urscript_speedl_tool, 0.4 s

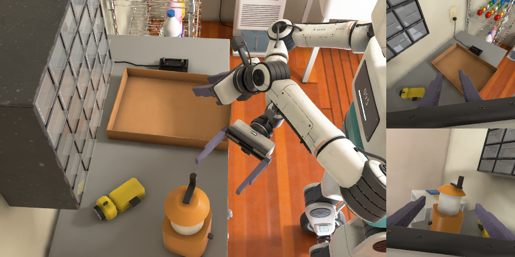R 72 1030 620, -65 2 -76, -76 -5 65, 128. L 33 847 770, -50 69 52, 71 -2 70, 42. Camera 1215, 0 80 60, 100 0 0

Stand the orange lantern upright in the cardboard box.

speedl(in_tool([-0.001, -0.004, 0.010, -0.10, 0.05, 0.10]), a=5) # right
rq_move(0) # right
speedl(in_tool([0.019, 0.009, 0.037, -0.04, 0.12, 0.09]), a=5) # left
rq_move(171) # left
